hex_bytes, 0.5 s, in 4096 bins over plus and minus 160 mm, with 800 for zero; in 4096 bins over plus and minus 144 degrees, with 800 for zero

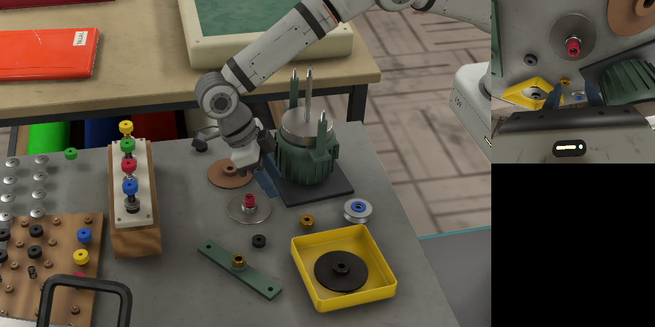R 50 937 1071, 47 88 -6, 11 1 99, 45. Base. Camera 1020, 0 64 77, 100 0 0

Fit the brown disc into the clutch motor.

C30C6A6FA8597FF8A9972800800800
